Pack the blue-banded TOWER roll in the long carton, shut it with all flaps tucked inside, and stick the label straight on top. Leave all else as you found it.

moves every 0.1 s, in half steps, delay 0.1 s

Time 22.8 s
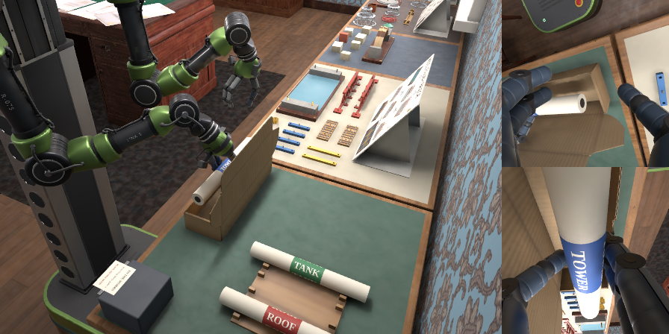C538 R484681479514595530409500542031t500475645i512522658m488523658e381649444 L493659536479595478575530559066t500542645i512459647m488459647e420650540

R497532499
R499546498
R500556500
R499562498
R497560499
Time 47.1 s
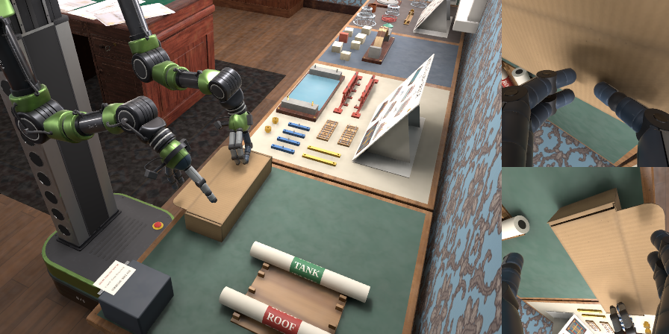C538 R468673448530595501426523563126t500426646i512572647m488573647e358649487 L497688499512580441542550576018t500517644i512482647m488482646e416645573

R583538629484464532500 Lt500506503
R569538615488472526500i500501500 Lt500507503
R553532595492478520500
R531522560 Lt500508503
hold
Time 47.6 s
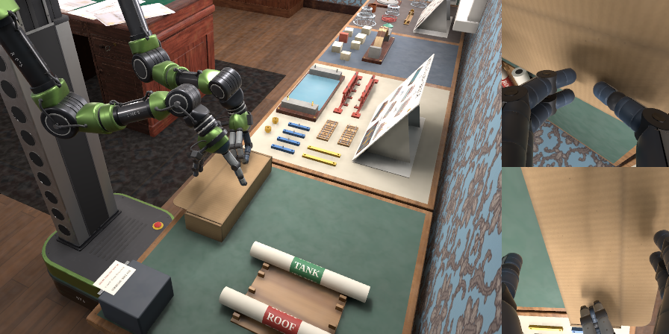C538 R482680470511599496411511543126t500425645i512574646m488574646e375645488 L497688499512580441542550576018t500517645i512482647m488482646e416645573

Lt500509503
hold
Lt500510502
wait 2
Lt500510503
R500500500
Lt500511503
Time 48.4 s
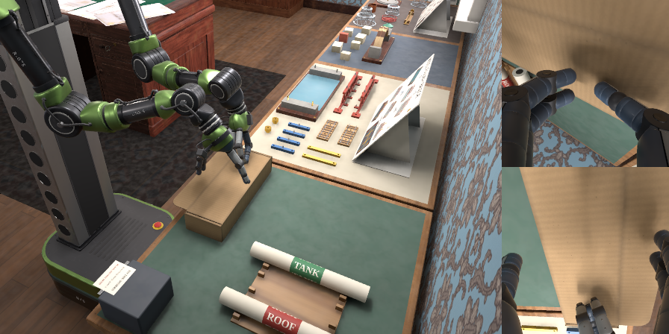C538 R483681472510599496410510542126t500425645i512574646m488574646e377645489 L497688499512580441542550576019t500518645i512482647m488482646e416645573

R502500499
Lt500511503
hold
Lt500512503
hold
Rt500498499i500501499m500502499
Rt500491496i500509496m500509496
Rt500481489i500519490m500519490 L498508501500498500500t500512503
Rt500476484i500525485m500525485
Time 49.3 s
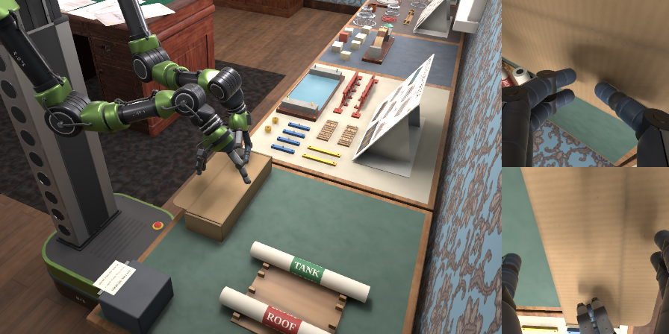C538 R483681472510599496410510542126t500423644i512576646m488576645e378645489 L497687499512580441542550576019t500518645i512482647m488482646e416645573

Rt500480485i500521486m500521486 Lt500513503
Rm500513490
Ri500505495
hold
hold
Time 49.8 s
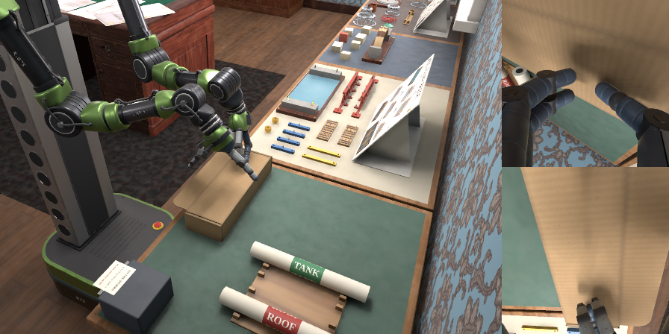C538 R483681472510599496410510542126t500398627i512602630m488602630e378645489 L497687499513580441542550576020t500519645i512482647m488482646e416645573

R498502501t500509506i500491504m500490505 Lt500513503
R498504501t500513509i500487508m500487508
R498510501t500512509i500488508m500488508
R498516501t500503502i500498502m500499501
R498522501t500514507i500488506m500489505
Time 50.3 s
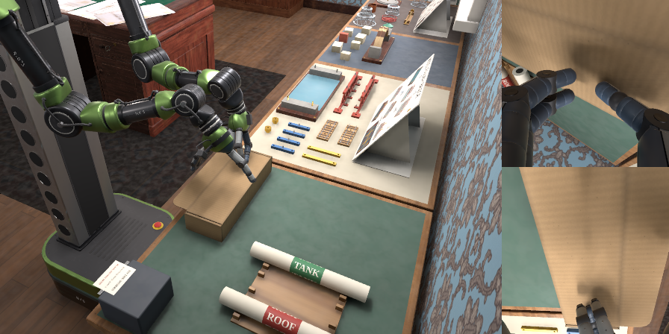C538 R483682472510599496410510542126t500409635i512591636m488591635e377645489 L497687499513580441542550576020t500519645i512482647m488482646e416645573

R498528501t500502501i500498501m500497502
R500534500
R500538500i500503499
R498542501
R496542502498500496500
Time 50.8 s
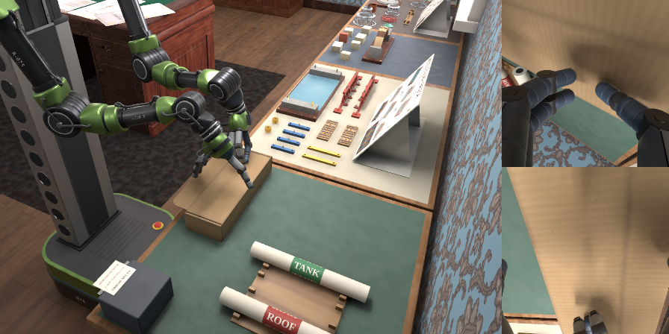C538 R483687472509599496410510542126t500413637i512587638m488588638e377645489 L497687499513580441542550576020t500519645i512482647m488482646e416645573

R495544503497500495500
R493544503496500491500 Lt500514503
R493548503495500489500
R493548503493500486500
R495544503493498486500i500498501m500498501
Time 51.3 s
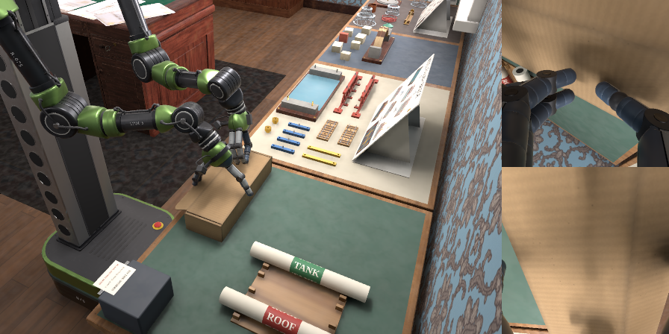C538 R482695473512599495410513542126t500412637i512589637m488589637e374646490 L497687499513580441542550576020t500519645i512482647m488482646e416645573

R496536502494498487500m500497501
R498522501i500496502
R500512500497500495500m500496502 Lt500513504
Ri500496502m500497502
Rt500507504i500494503m500495503
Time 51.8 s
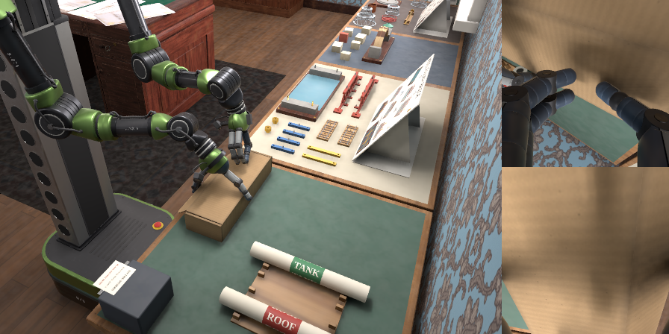C538 R482701473519598492411521541126t500410636i512590637m488590637e370647490 L497687499513580441542550576020t500519645i512482647m488482646e416645572

Rt500513507i500490505m500490505
Rt500518509i500486507m500486507
Lt500514503
Rm500489506
Rt500514507i500492504m500492504
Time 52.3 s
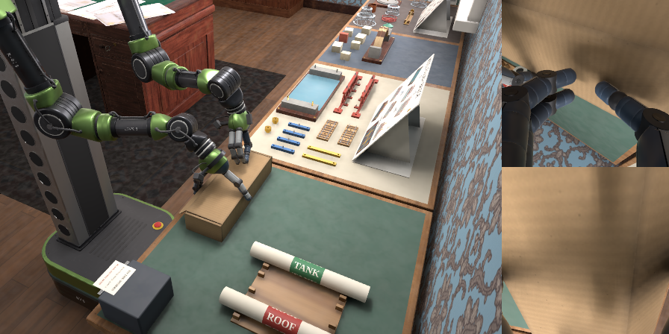C538 R482701473520597491411522540126t500412637i512586639m488586639e369647490 L497687499513580441542550576020t500519646i512482647m488482646e416645572

Rt500512506i500495503m500495502
Rt500509505i500497502m500498501 Lt500514502
Rt500507504i500499501m500499500 L501500502
Rt500506503i500499500m500499500 L503482505
R497500499503500507500t500505503m500499500 L504464509
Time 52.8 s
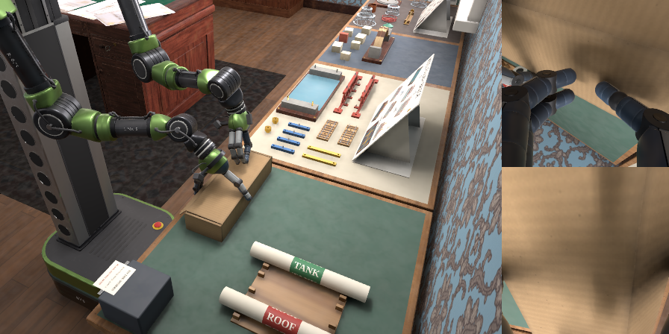C538 R482701473521597491411523540126t500412637i512587639m488586638e369647490 L497687499513580441542550576020t500519646i512482647m488482646e416645572

R497498499505500511500m500499501 L505450511
R496492500508500516500t500508505i500495503m500496503 L507442510t500499500
R496488500510500520500t500514507i500490505m500491505 L507440510t500490498
R496484502512500525500t500515507i500489506m500489506 L506446508t500488498
R500482500513500531500t500513506i500490505m500491505 L505454506t500491498
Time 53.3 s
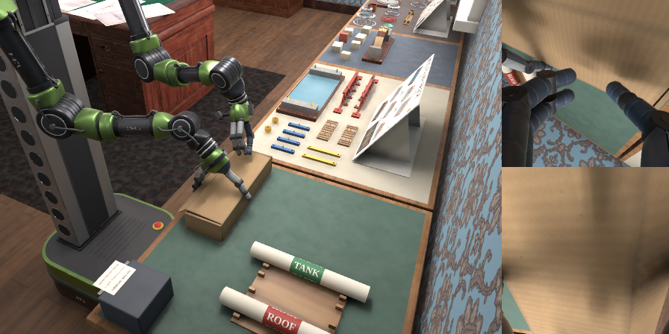C538 R482700473515599494410516541126t500412638i512588638m488588638e371647490 L498678500512580441541550576029t500528647i512482647m488482646e418645572

R499478498515500535500t500508504i500495503m500496502 L504464503
R499476498516500537500t500504502i500499500m500499500 L503470501
R499474498518500538500t500501501i500501500m500501499 L504474498
R502470499518500538500t500500501m500501499 L505480497
R502472499515500531500t500499500 L504486498
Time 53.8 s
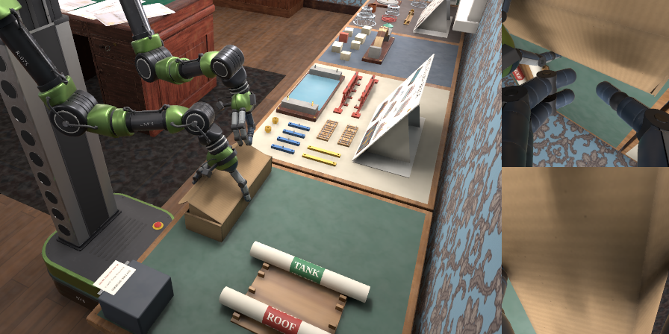C538 R482696473494600503409494542126t500416639i512586639m488586639e383642488 L499671501512580441542550576021t500520646i512482647m488482646e420644571

R502480499510500520500i500498501m500499501
Rt500501500i500498501m500499501
Ri500499501m500499501
Rt500501501i500499501m500499501 L497498499
Rt500501501
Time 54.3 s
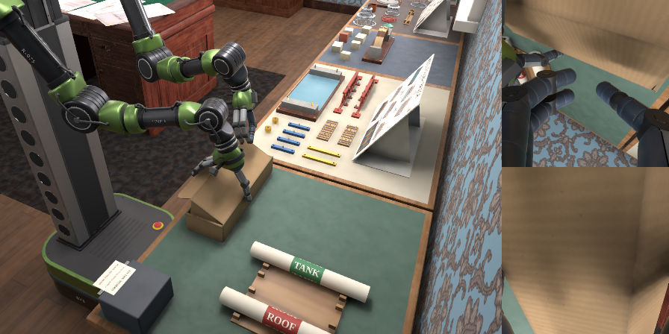C538 R482692473481598509411478541126t500412637i512588638m488588637e391638486 L500669501512580441542550576021t500520646i512482647m488482646e420643570

hold
Ri500498501
hold
Rm500498501 L498500501
Rt500501500
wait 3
Rt500502501i500497501m500498501 L497498499498498501500i500499500m500499500
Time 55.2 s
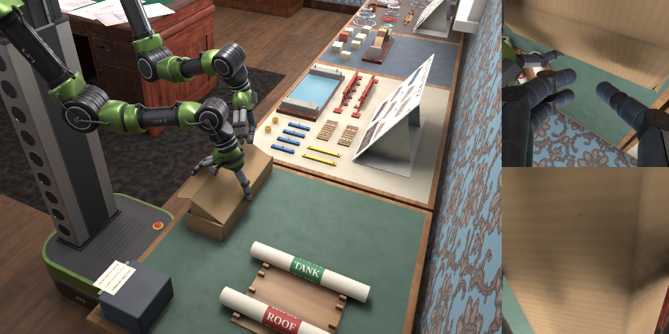C538 R482692473480598509411478541126t500411637i512589638m488589637e391638486 L500670501512580441542550576021t500520646i512482647m488482646e421643570

R504498498t500509505i500493504m500493504 L495496498487484506500t500509500i500490500m500491500
R509496496501500502500t500518509i500486507m500486507 L494492496477470511500m500490500
R514494493t500528511i500478509m500478509 L491488495467456518500i500491500
R516494492t500526509 L491486495463450520500t500504500
R514496493t500524507i500481507m500482507 L488486494461448521500
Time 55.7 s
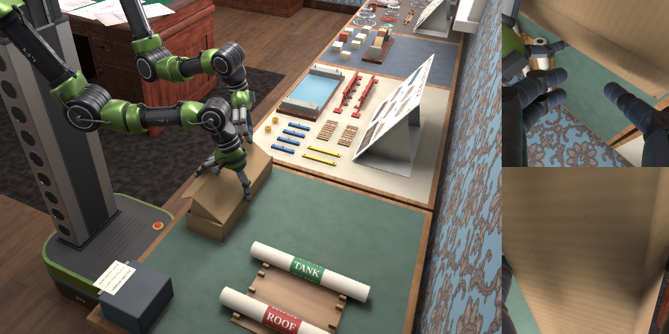C538 R483692472480598510411478541126t500420642i512582641m488582641e393637486 L499669500517575435529559575037t500528646i512474647m488474646e419644572

R514496493t500534505i500469507m500470507 L488488494461448521500
R516494492t500530503i500471505m500471505 L488486494461450521500
R516492492501500502500t500528501 L488488494461450521500
R515496490t500527500 L490488494461450521500
R514500491 L490490494465452519500
